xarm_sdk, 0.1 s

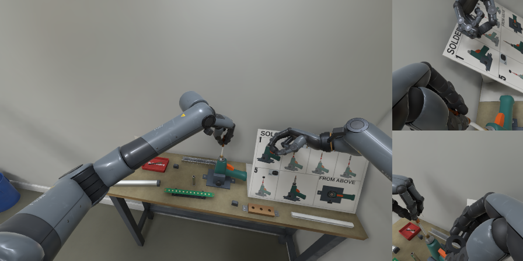R 623 -185 264, -30 76 -58, 93 36 0, 23, tips 15 28 124, 25 67 124, 6 67 124, -14 43 56. L 644 1 249, 6 -6 -100, -59 80 -9, 0, tips 17 -38 123, 24 -53 124, 6 -55 124, -14 -43 56. Base. Camera 134 16 708, 76 14 -63, 18 -98 0
right.set_servo_cartesian([623.0, -184.8, 263.8, -179.9, -54.3, 111.2])
right.set_gripper_position(200)
right.move_thumb(15.4, 27.6, 123.6)
right.move_index(25.3, 66.9, 124.3)
right.move_middle(5.6, 66.5, 124.2)
right.move_ring(-13.6, 42.9, 56.5)
left.set_servo_cartesian([644.2, 1.5, 249.1, -175.1, 0.6, -143.8])
left.set_gripper_position(0)
left.move_thumb(17.0, -37.7, 122.9)
left.move_index(24.0, -53.0, 124.3)
left.move_middle(5.6, -54.7, 124.3)
left.move_ring(-13.5, -42.6, 56.3)
base.move(0.0, 0.0, 0.0)

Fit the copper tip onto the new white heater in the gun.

right.set_servo_cartesian([623.3, -185.1, 263.4, -179.9, -54.3, 111.2])
right.set_gripper_position(67)
right.move_thumb(17.4, 42.3, 119.8)
right.move_index(25.4, 59.4, 122.2)
right.move_middle(5.6, 58.6, 121.1)
right.move_ring(-13.5, 43.0, 56.5)
left.set_servo_cartesian([643.6, 0.2, 244.9, -175.1, 0.6, -144.4])
left.set_gripper_position(3)
left.move_thumb(17.1, -45.7, 119.9)
left.move_index(24.0, -49.1, 122.4)
left.move_middle(5.6, -50.2, 122.4)
left.move_ring(-13.5, -43.3, 56.4)
